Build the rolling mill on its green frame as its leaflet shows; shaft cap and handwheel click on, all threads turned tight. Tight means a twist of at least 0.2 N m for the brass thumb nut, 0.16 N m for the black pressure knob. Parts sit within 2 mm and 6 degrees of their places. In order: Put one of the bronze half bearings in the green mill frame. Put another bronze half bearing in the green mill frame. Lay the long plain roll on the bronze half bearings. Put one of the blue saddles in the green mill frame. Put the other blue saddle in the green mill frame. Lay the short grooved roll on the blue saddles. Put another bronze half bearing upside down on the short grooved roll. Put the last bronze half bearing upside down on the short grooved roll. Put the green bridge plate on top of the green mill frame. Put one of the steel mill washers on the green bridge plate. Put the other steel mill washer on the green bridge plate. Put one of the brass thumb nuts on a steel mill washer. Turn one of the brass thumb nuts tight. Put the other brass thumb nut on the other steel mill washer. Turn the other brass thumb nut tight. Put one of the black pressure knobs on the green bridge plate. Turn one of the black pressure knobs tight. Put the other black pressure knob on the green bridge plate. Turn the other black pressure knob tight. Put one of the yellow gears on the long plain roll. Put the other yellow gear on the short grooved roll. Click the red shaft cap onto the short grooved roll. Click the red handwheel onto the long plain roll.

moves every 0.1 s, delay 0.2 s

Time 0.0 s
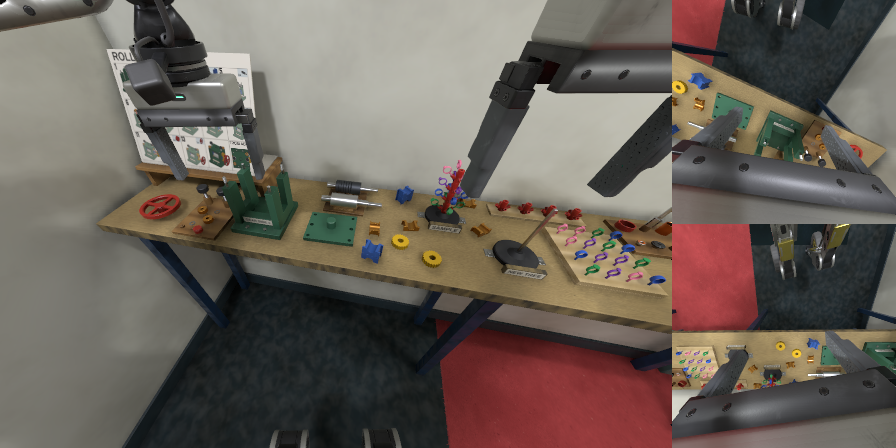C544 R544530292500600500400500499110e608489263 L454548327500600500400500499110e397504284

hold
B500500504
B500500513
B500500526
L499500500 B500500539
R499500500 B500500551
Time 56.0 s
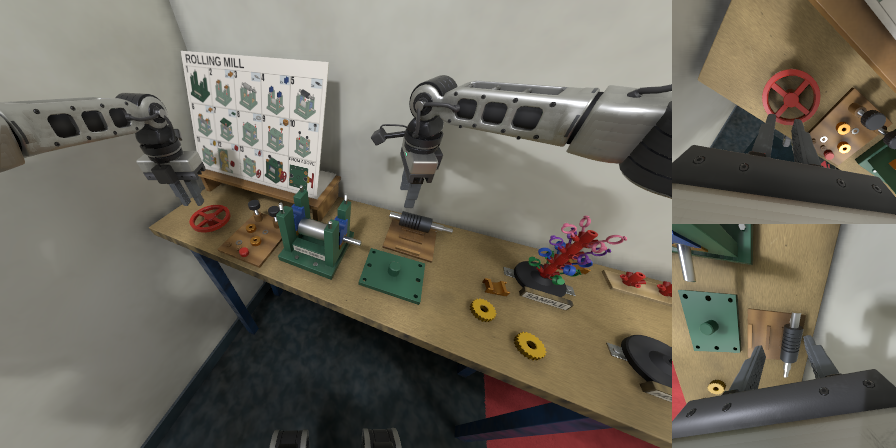C544 R545584360502600504511495599055e585523300 L408591363500600500600500500024e400523292

R513521501498514501500
R504514501499508500500
R500507500500504500500
hold
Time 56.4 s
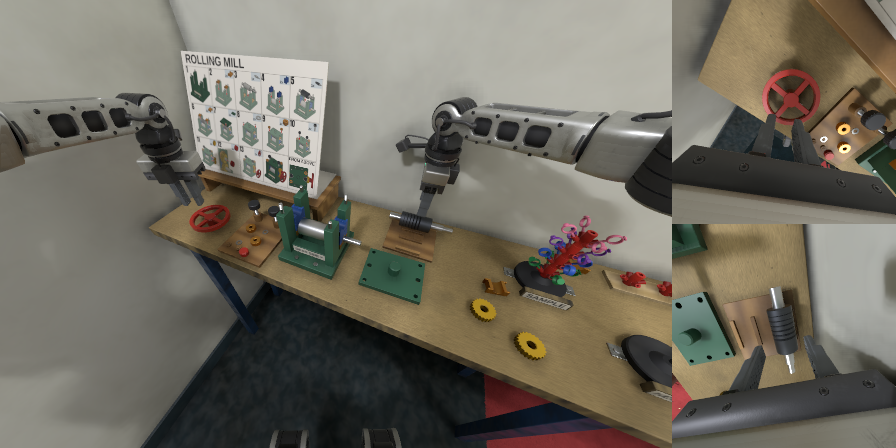C544 R554593361500600500538500593055e590528298 L408591363500600500600500500024e400523292

R500500500
hold
hold
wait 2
R500510500
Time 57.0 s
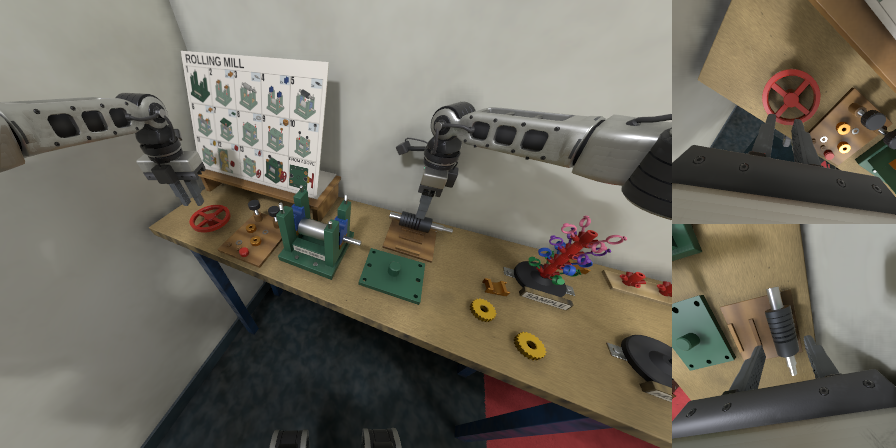C544 R554594361500600500540500592055e589529299 L408591363500600500600500500024e400523292

R499521500
R499528500
R499527500
R500521500
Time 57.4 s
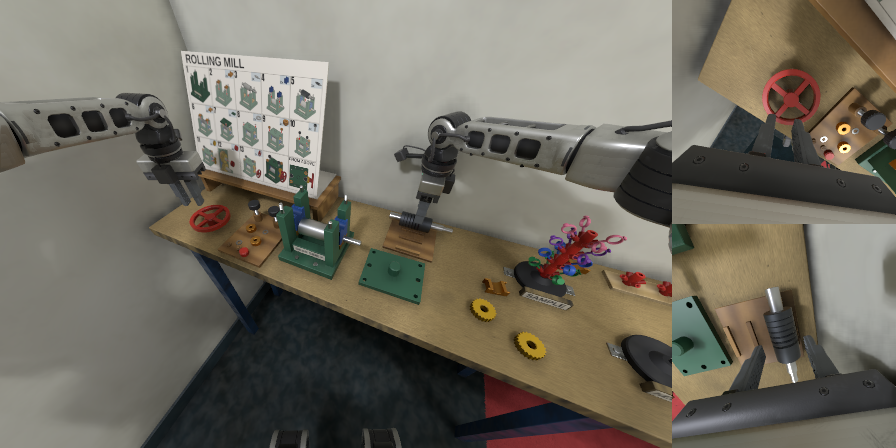C544 R554600361500600500540500592055e589531299 L408591363500600500600500500024e400523292

R500513500
R500506500e499499500
R500503500500500500475
hold
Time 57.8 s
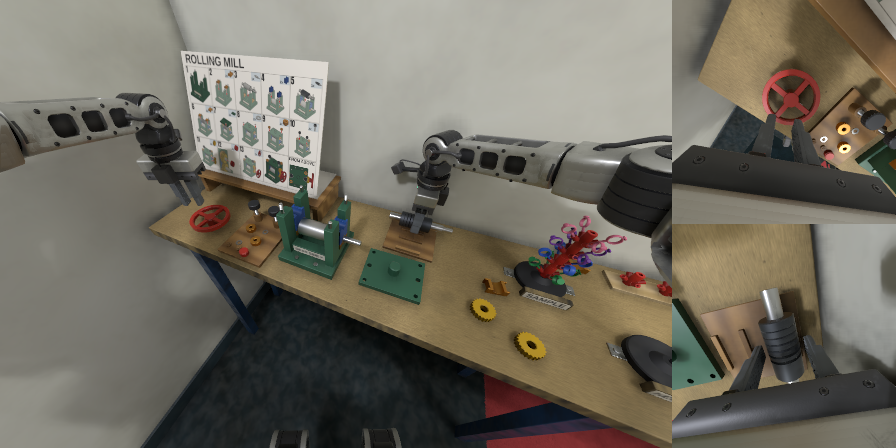C544 R554608361500600500540500592055e588535299 L408591363500600500600500500024e400523292

hold
hold
R500498500
R500489500
R499475499
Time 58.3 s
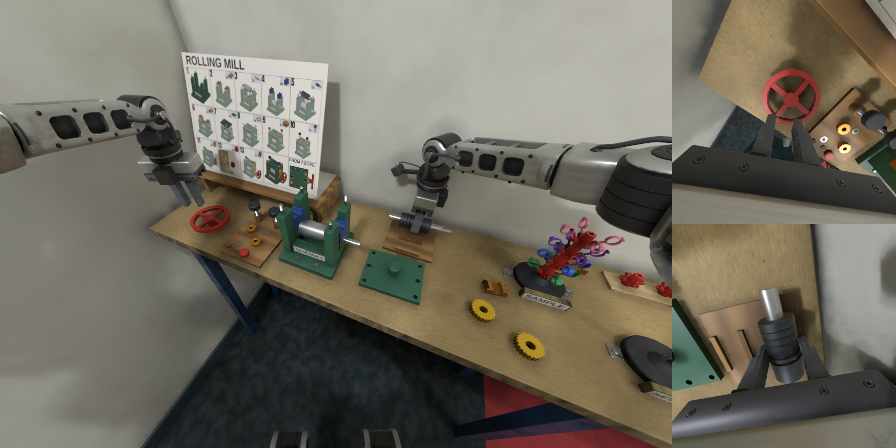C544 R554609361500600500540500592041e587535300 L408591363500600500600500500024e400523293

R498456500
R495443500
R485447497
R471457493
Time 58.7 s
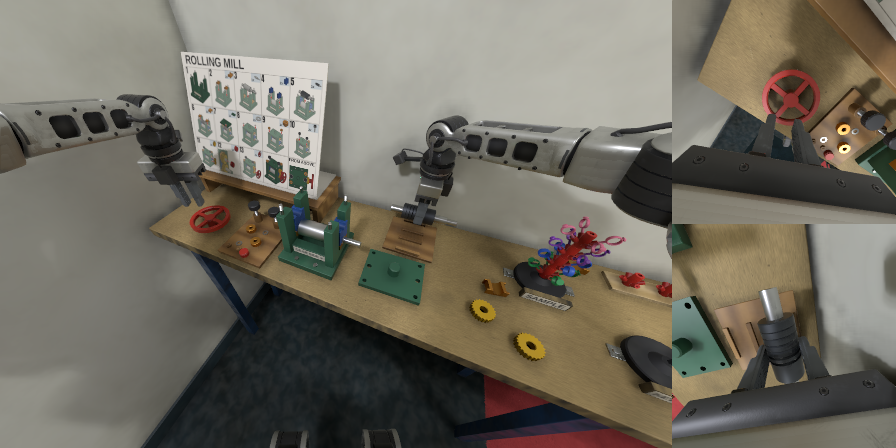C544 R554598361500600500540500592041e589531299 L408591363500600500600500500024e400523292

R456467489
R448471487
R444473485
R444474485
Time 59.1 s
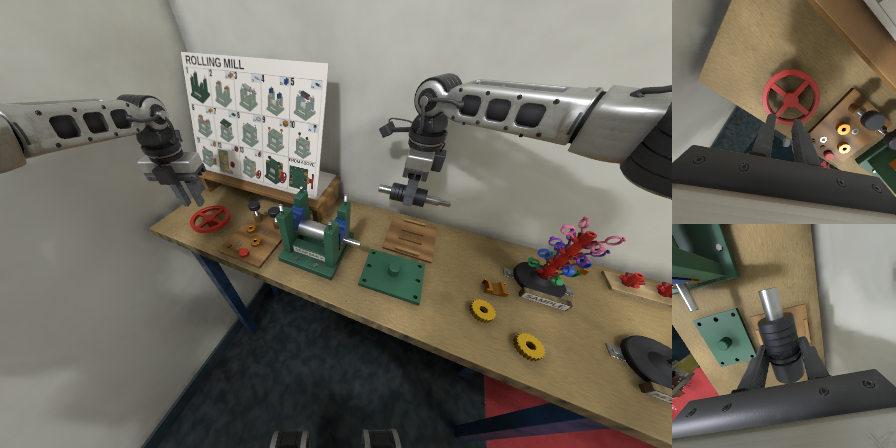C544 R540581357500600500540500592041e586523300 L408591363500600500600500500024e400523292

R444473485e466484507
R444473486e462484506
R445473486e459486505
R447474486e460487502
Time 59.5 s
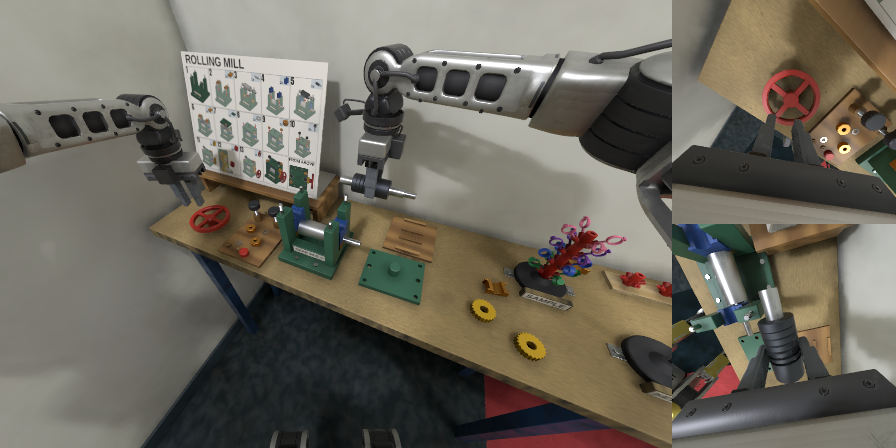C544 R516571351500600500540500592041e573517304 L408591363500600500600500500024e400523292

R454479488e463490500
R462485490e469494499
R473501493e478501500
R483515495e486507502
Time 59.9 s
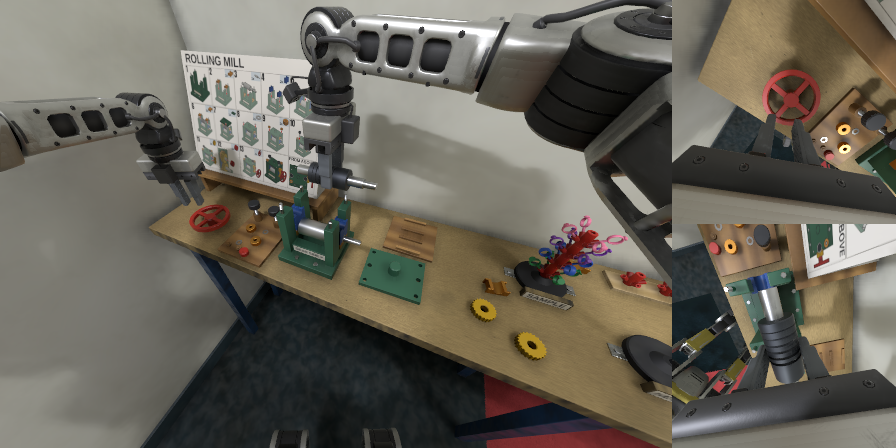C544 R495562346500600500540500592041e556512305 L408591363500600500600500500024e400523292

R492526498e495513503
R498528499e500512503
R500521499
R501510499
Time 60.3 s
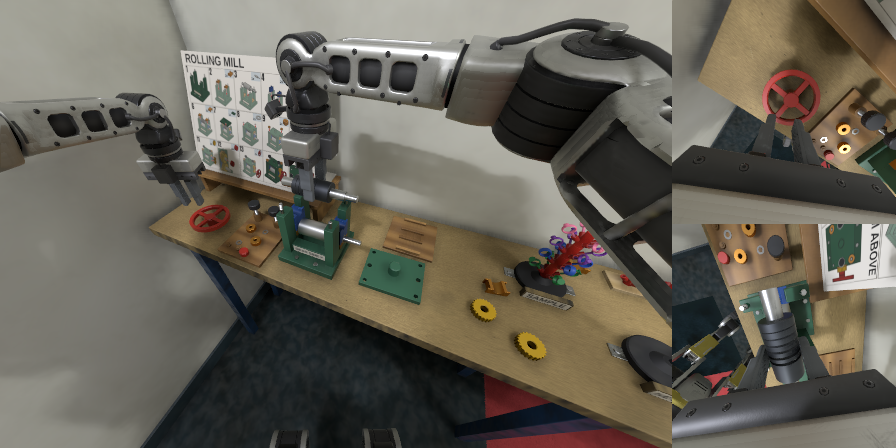C544 R488570344500600500540500592041e549515306 L408591363500600500600500500024e400523292

R500502499
R500499500
hold
hold
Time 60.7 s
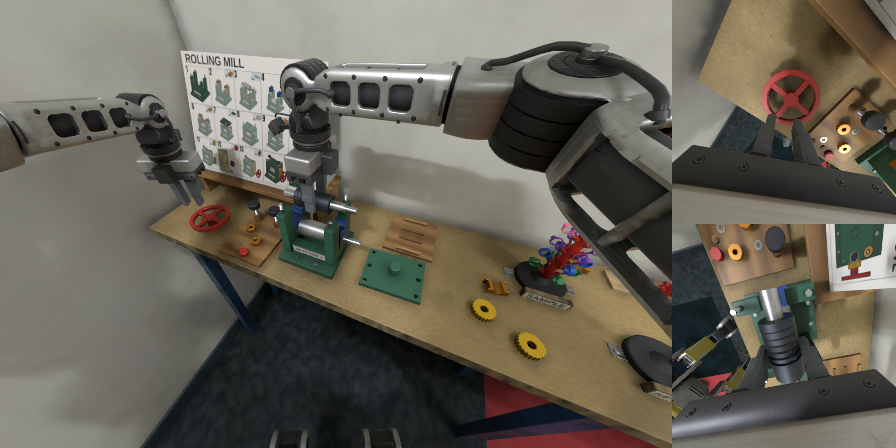C544 R488576344500600500540500592041e550518306 L408591363500600500600500500024e400523292

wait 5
R501496499
hold
hold
hold
R499504499
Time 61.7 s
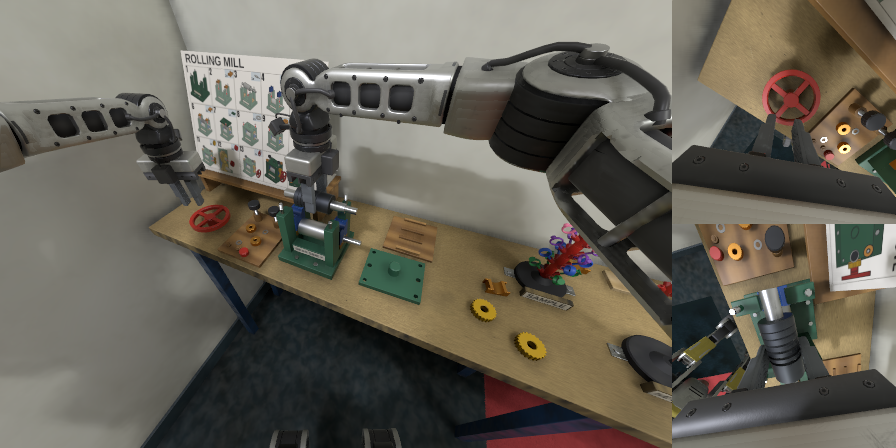C544 R488576344500600500540500592041e550518306 L408591363500600500600500500024e400523292

R499510499
R499512499
R500509500
R500506499
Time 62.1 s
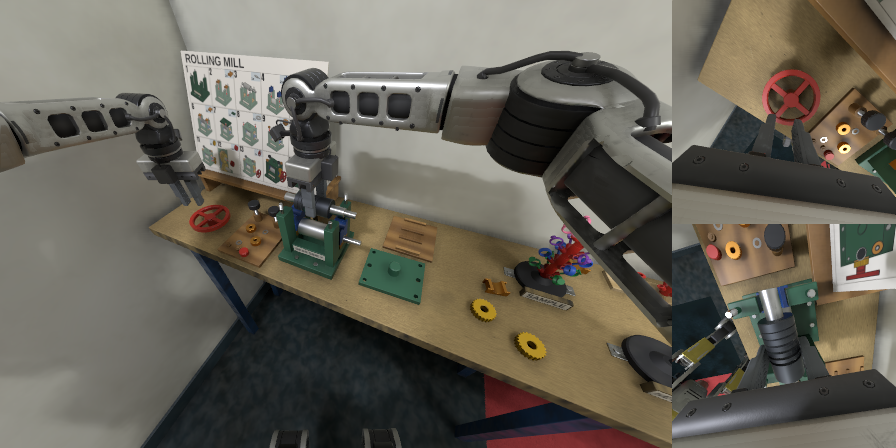C544 R488580344500600500540500592041e550519306 L408591363500600500600500500024e400523292

R500503499
hold
hold
hold
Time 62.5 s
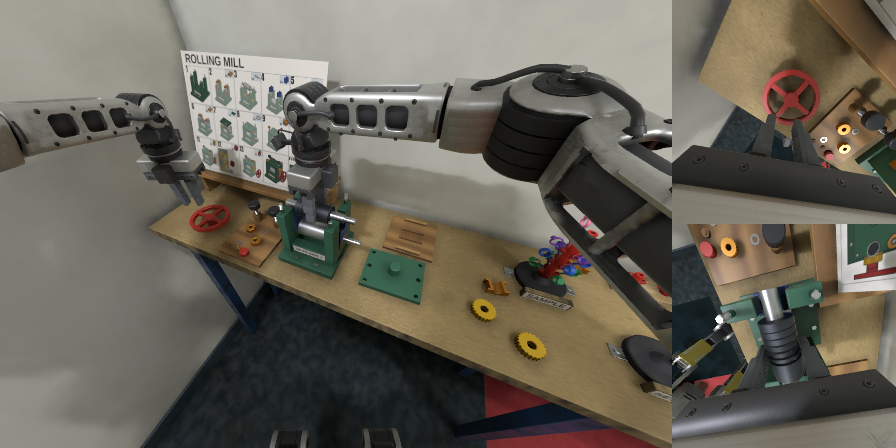C544 R488583344500600500540500592041e550522307 L408591363500600500600500500024e400523292

R500503500
R500509500
R500509499
R500504499
R500500499
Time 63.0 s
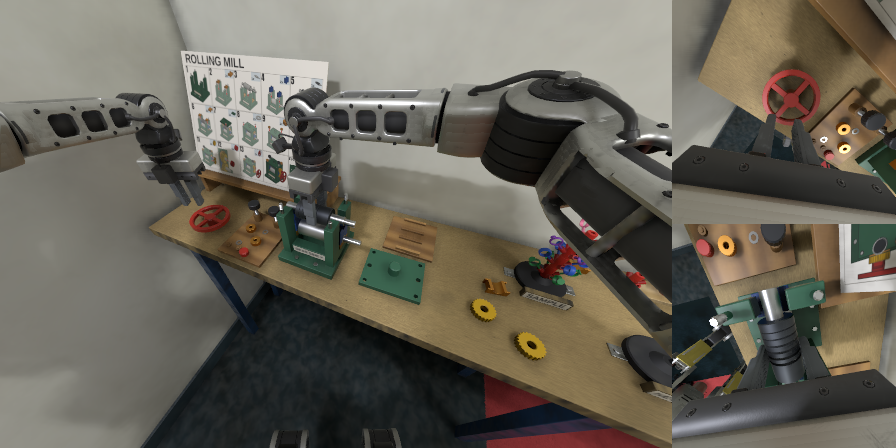C544 R488586344500600500540500592041e550523307 L408591363500600500600500500024e400523292

R500501500500500500511
R500500500
hold
hold
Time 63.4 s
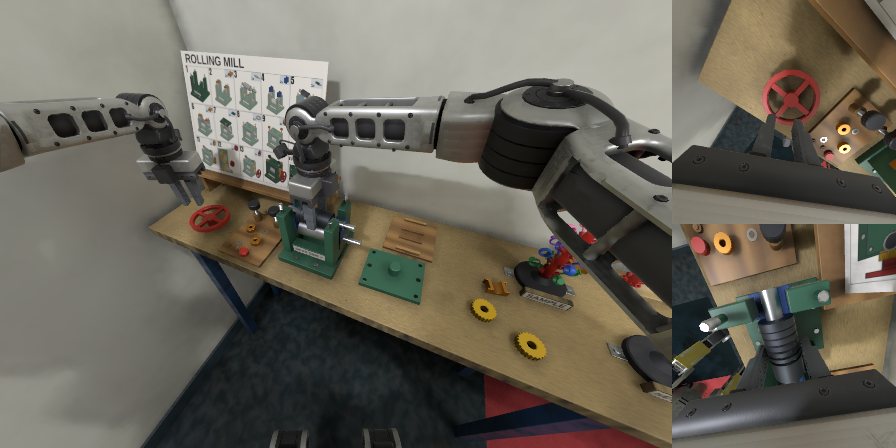C544 R488588344500600500540500592052e550524307 L408591363500600500600500500024e400523292

R501499500
R501489499
R500476500
R500462500501496500500
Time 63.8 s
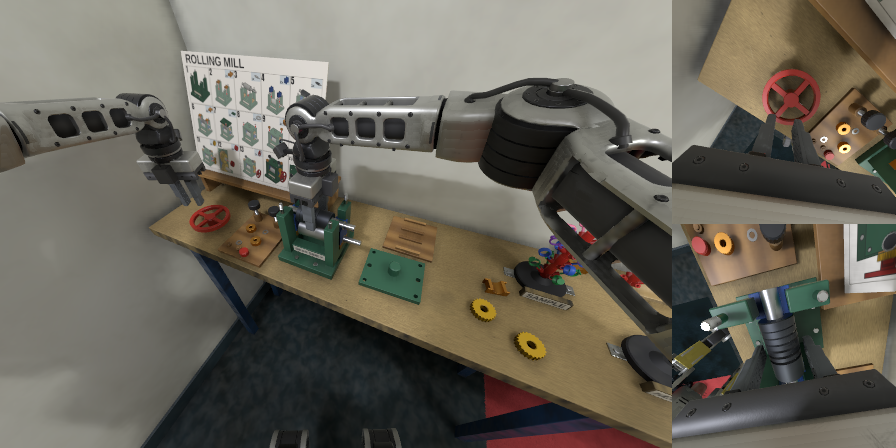C544 R488587344500600500540500592052e550524307 L408591363500600500600500500024e400523292

R501454500502492499507
R509458500503489499500
R518469499502488499500
R535483497502487499500
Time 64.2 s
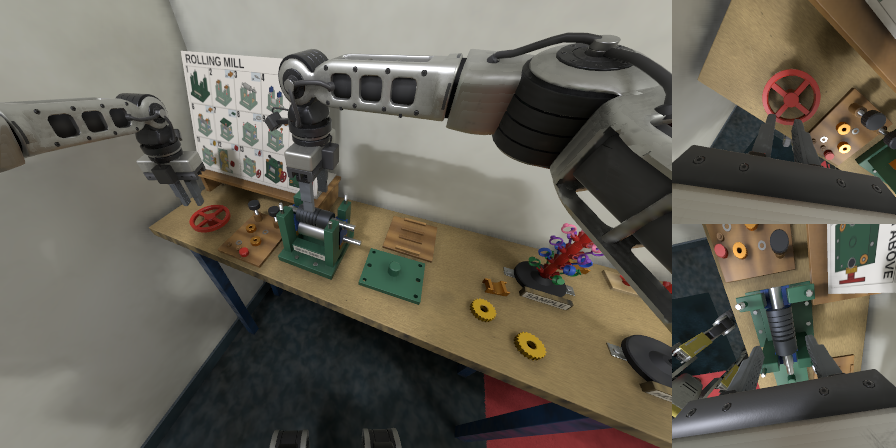C544 R489571344500600502533498595059e550517306 L408591363500600500600500500024e400523292

R550493496503487498500
R559499495503486498500
R562500495503485498500
R562500494503485498500
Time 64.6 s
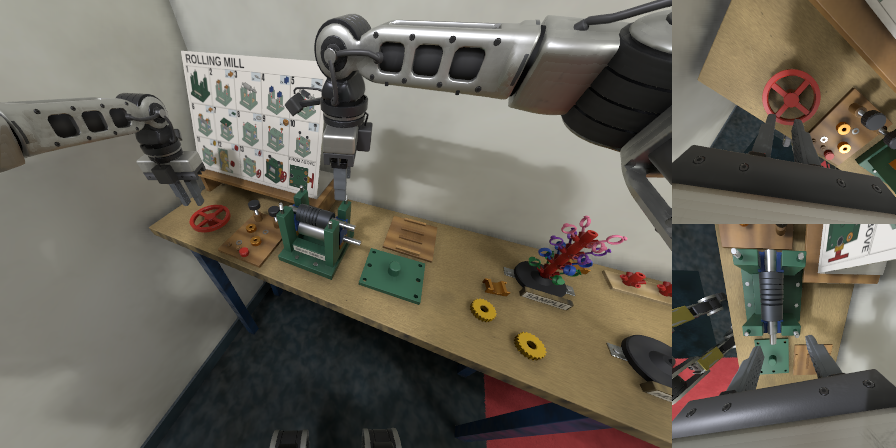C544 R505564343502600507514493599059e564512304 L408591363500600500600500500024e400523292

R562501494503485497500e553500476
R562501495503485497500
R562500495503485497500
R562500495503485496500
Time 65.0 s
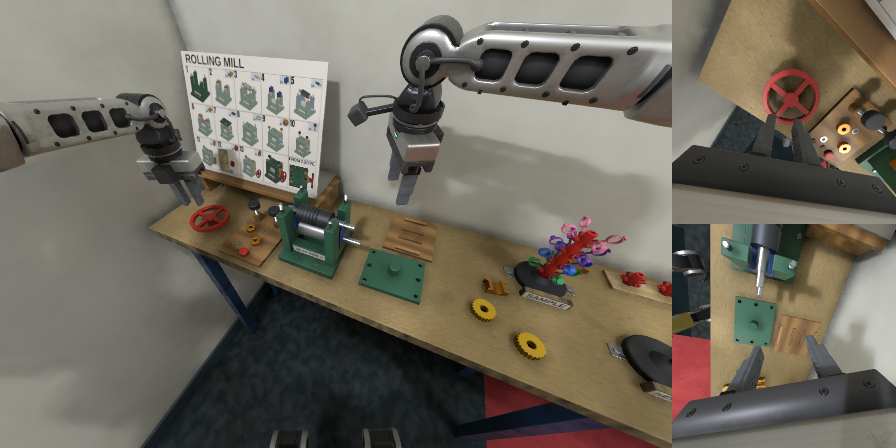C544 R532565340503599512491488599059e589512296 L408591363500600500600500500024e400523292

R562501495503485496500
R562501495503486496500
R563500494503486496500e532509461
R563500494502485495500e528508460
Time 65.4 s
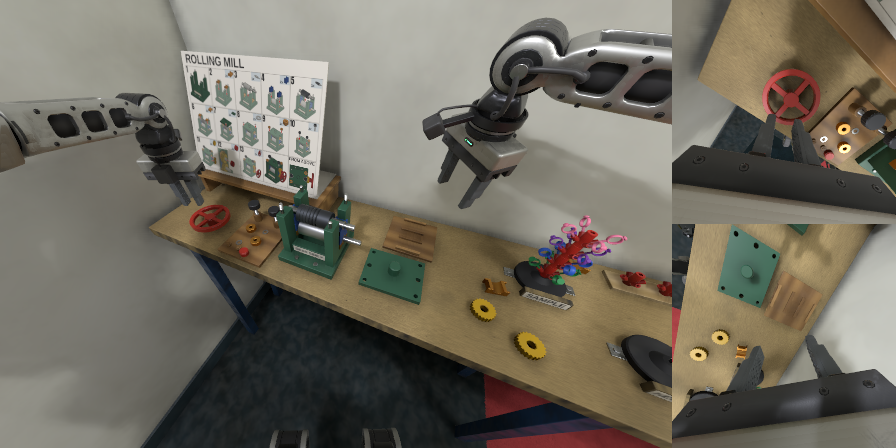C544 R559565338504598518469484594059e608516282 L408591363500600500600500500024e400523292

R562500495502485495500
R562501495503485495500
R562500495503485495500
R563500494503485495500
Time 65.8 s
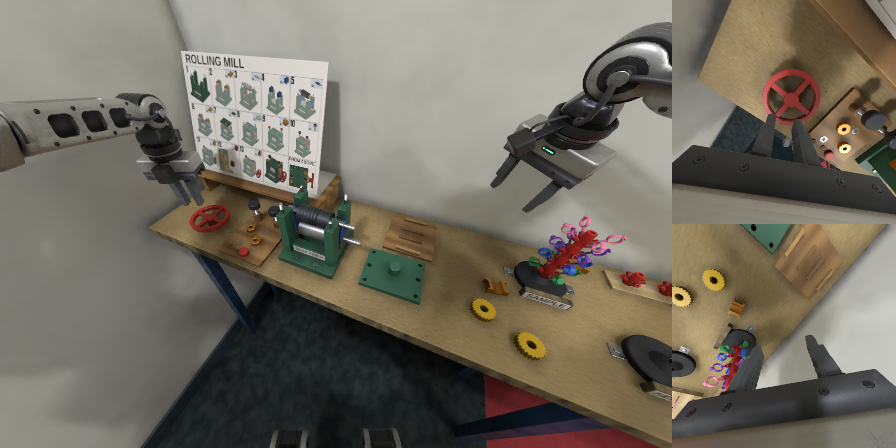C544 R585565336505597523448483584059e620520265 L408591363500600500600500500024e400523292

R562500495502485494500
R562501495502486494500
R561501495503486494500
R560506495503486494500
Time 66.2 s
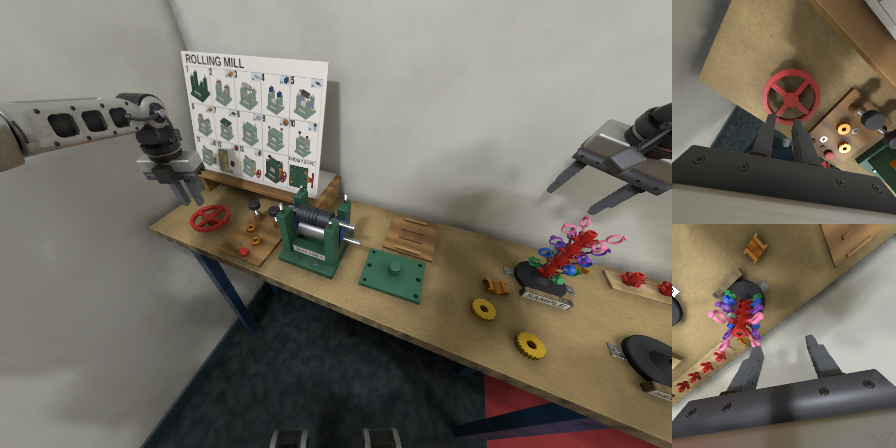C544 R612565333507596528430484570059e626526251 L408590363500600500600500500024e400523292

R556513495502487494500
R545528496502489495500
R531541498501492496500
R517551499501496498500
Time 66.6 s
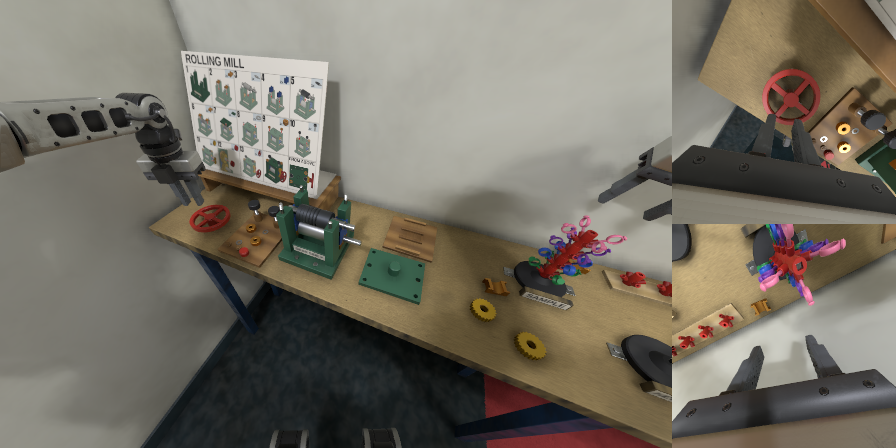C544 R636569331508594533417488555059e628529242 L408590363500600500600500500024e400523292

R506553500
R501547499
R499537500
R499524500
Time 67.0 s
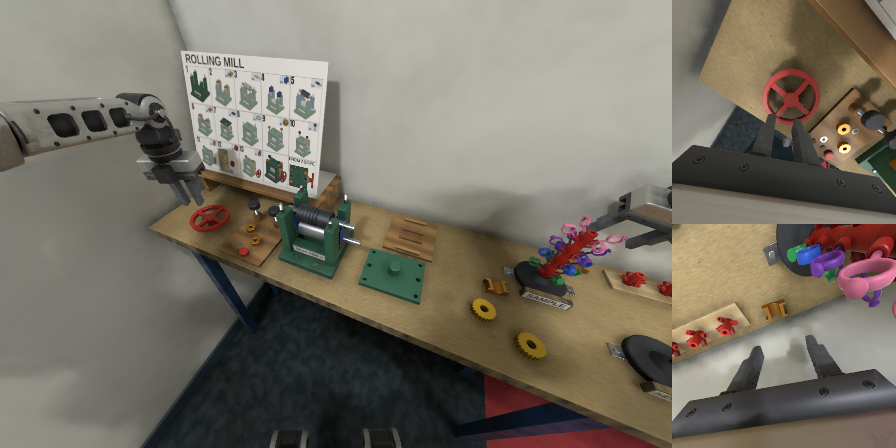C544 R643590331508594534414489550059e628531240 L408590363500600500600500500024e400523292

R499514500
R500507500
hold
hold
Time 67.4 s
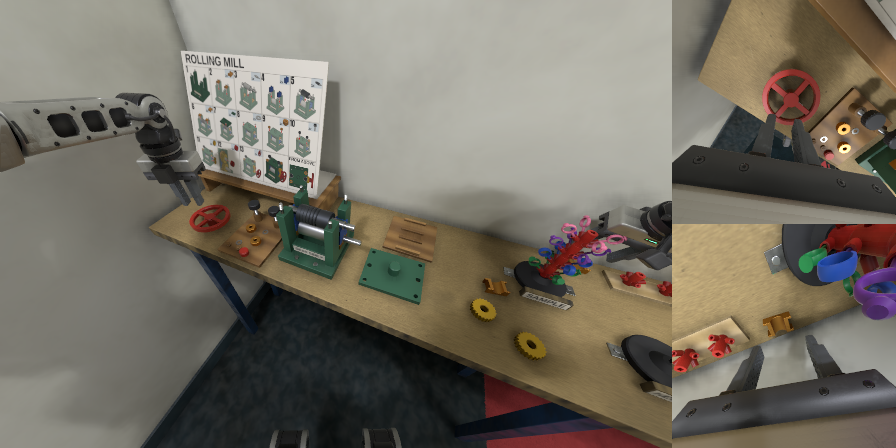C544 R643600330509593535414489550059e628532242 L408591363500600500600500500024e400523292

hold
hold
R500500500
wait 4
R500501500
hold
hold
hold
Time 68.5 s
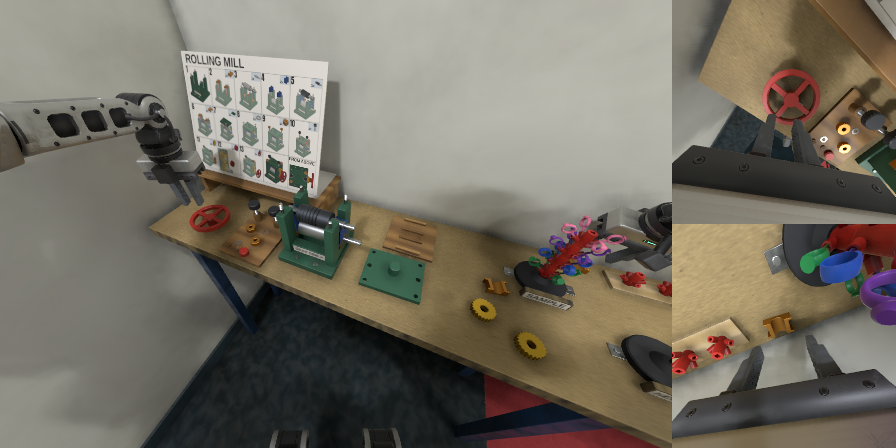C544 R643600331509593535414489550059e628532242 L408591363500600500600500500024e400523292

R499507500
R499515500
R500520500
R500520500
R500516500
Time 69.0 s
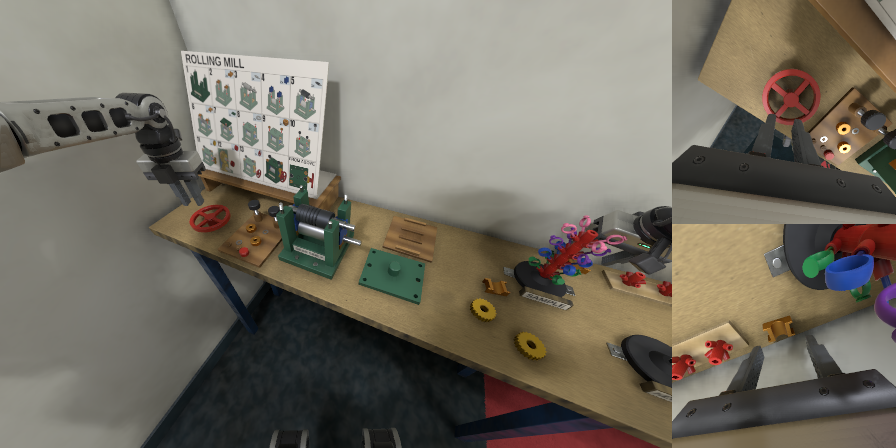C544 R643603331509593535414489550059e628532243 L408591363500600500600500500024e400523292

R500509500
R500504500
R500501500500500500461
hold
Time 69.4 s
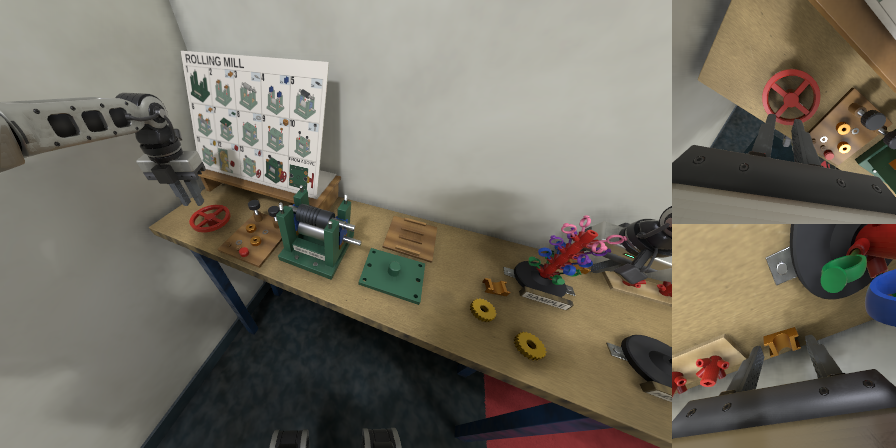C544 R643610331509593535414489550059e628533245 L408591363500600500600500500024e400523292

hold
hold
R500498500
R500488500
R500475500
